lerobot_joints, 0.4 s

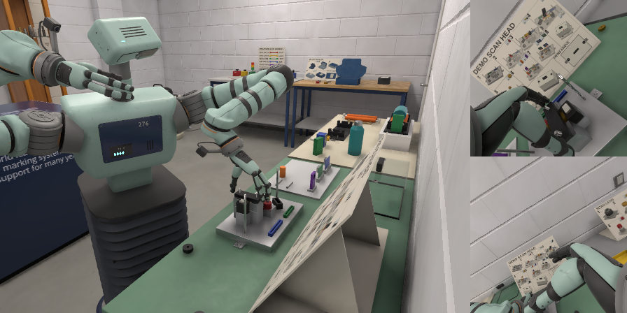R joints 84 82 -21 134 108 -66 143, 400 -76 399, 3 95 -30, 98 -8 -16, 81, tips 13 -10 103, 18 89 104, 3 90 105. L joints 112 71 -96 135 -149 103 -97, 459 189 96, 0 1 -100, -91 -41 -1, 81, tips 13 9 104, 18 -86 105, 4 -88 105. Torso joints 186. Base. Camera 1022 -229 469, -78 52 -36, 56 83 -2
{"right_j1.pos": 83.9, "right_j2.pos": 81.9, "right_j3.pos": -20.7, "right_j4.pos": 133.8, "right_j5.pos": 107.8, "right_j6.pos": -65.5, "right_j7.pos": 143.4, "right_grip.pos": 100, "right_thumb_x.pos": 12.6, "right_thumb_y.pos": -10.3, "right_thumb_z.pos": 103.3, "right_index_x.pos": 17.8, "right_index_y.pos": 89.0, "right_index_z.pos": 104.3, "right_middle_x.pos": 3.4, "right_middle_y.pos": 89.6, "right_middle_z.pos": 105.3, "left_j1.pos": 112.0, "left_j2.pos": 70.9, "left_j3.pos": -95.9, "left_j4.pos": 134.9, "left_j5.pos": -149.0, "left_j6.pos": 103.1, "left_j7.pos": -97.0, "left_grip.pos": 100, "left_thumb_x.pos": 13.0, "left_thumb_y.pos": 8.5, "left_thumb_z.pos": 103.5, "left_index_x.pos": 17.9, "left_index_y.pos": -85.8, "left_index_z.pos": 105.4, "left_middle_x.pos": 3.6, "left_middle_y.pos": -87.6, "left_middle_z.pos": 105.2, "t1.pos": 186.0, "forward.pos": 0.0, "left.pos": 0.0, "turn_left.pos": 0.0}

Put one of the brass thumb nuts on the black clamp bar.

{"right_j1.pos": 84.0, "right_j2.pos": 81.8, "right_j3.pos": -20.7, "right_j4.pos": 133.8, "right_j5.pos": 107.8, "right_j6.pos": -65.6, "right_j7.pos": 143.4, "right_grip.pos": 100, "right_thumb_x.pos": 12.6, "right_thumb_y.pos": -10.3, "right_thumb_z.pos": 103.3, "right_index_x.pos": 17.8, "right_index_y.pos": 89.0, "right_index_z.pos": 104.3, "right_middle_x.pos": 3.4, "right_middle_y.pos": 89.6, "right_middle_z.pos": 105.3, "left_j1.pos": 116.4, "left_j2.pos": 75.4, "left_j3.pos": -92.8, "left_j4.pos": 135.3, "left_j5.pos": -143.3, "left_j6.pos": 103.9, "left_j7.pos": -101.3, "left_grip.pos": 100, "left_thumb_x.pos": 12.9, "left_thumb_y.pos": 8.6, "left_thumb_z.pos": 103.5, "left_index_x.pos": 17.9, "left_index_y.pos": -87.5, "left_index_z.pos": 105.4, "left_middle_x.pos": 3.7, "left_middle_y.pos": -87.3, "left_middle_z.pos": 105.1, "t1.pos": 186.0, "forward.pos": 0.0, "left.pos": 0.0, "turn_left.pos": 0.0}
